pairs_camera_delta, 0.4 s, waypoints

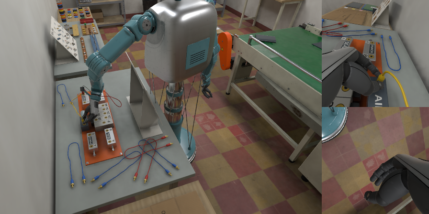R 433 -93 1903, 58 79 18, -38 7 92, 25, tips 15 27 124, 21 67 125, 4 67 126. L -456 84 1281, -65 75 14, -61 -62 49, 1, tips 13 -35 124, 19 -57 125, 7 -45 63. Base. Camera 1795, 2 -75 -67

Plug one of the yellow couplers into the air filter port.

R: position x=+0 y=+0 z=+0 grip=+1 thumb thumb_x=+0 thumb_y=+0 thumb_z=+0 index index_x=+0 index_y=+0 index_z=+0 middle middle_x=+0 middle_y=+0 middle_z=-1 | L: position x=+2 y=+8 z=+5 rotation rx=-0.1 ry=+0.0 rz=-0.1 grip=-1 thumb thumb_x=+6 thumb_y=-36 thumb_z=-18 index index_x=+4 index_y=+33 index_z=-20 middle middle_x=+0 middle_y=+0 middle_z=+0 | base forward=+0 left=+0 turn_left=+0.0
